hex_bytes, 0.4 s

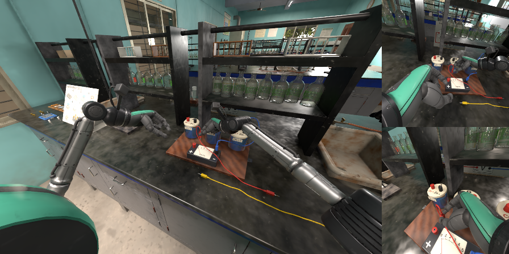R 42 361 522, -69 71 15, 21 0 98, 1, tips 16 35 125, 16 58 126, 7 45 63, -10 43 56, -22 41 51. L -103 263 393, 70 70 -13, -18 0 -98, 16, tips 15 -25 124, 15 -69 126, 6 -44 74, -10 -40 66, -22 -39 60. Base. Head 25 28. Camera 486, -2 53 85, 100 3 0

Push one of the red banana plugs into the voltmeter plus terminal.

8757678607CC7F47CBFF58008008008008008008008008008017FD80E800800800800800800800800800D5D800800800800800800800800800800800800800800800800800800800800
